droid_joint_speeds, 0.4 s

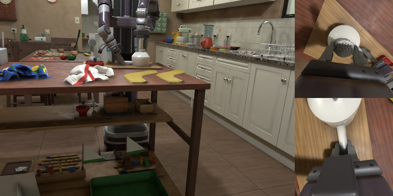R joints 3 76 23 46 45 48 -127, 555 -102 893, 0 53 -85, 100 -2 -1, 25. L joints -19 66 11 58 0 45 -134, 557 15 978, 0 0 -100, 45 -89 0, 57. Torso joints 879. Base. Camera 2162 -284 1091, -94 21 -26, 21 98 4

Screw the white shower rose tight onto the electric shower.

[0.00, 0.01, -0.01, 0.00, -0.01, 0.01, 0.01, 0.35, 0.00, 0.01, 0.00, -0.01, 0.00, 0.00, 0.01, 0.15, 0.000, 0.000, 0.000, 0.000]
